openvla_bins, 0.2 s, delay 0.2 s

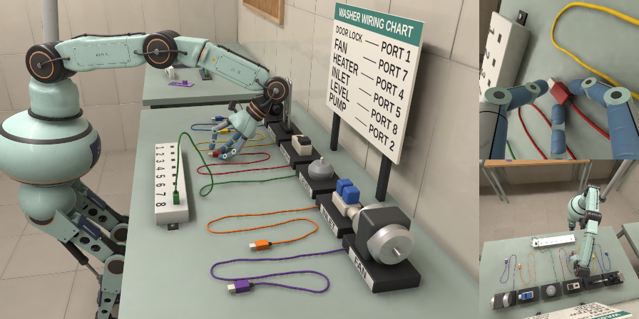R -62 -27 1214, -67 69 28, 74 58 35, 31, tips 0 -24 147, 20 10 146, -21 11 146. Base. Camera 536, 0 -90 -45

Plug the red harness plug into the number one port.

128 130 129 128 128 128 31 128 131 128 127 127 128 130 127 128 128 128 128
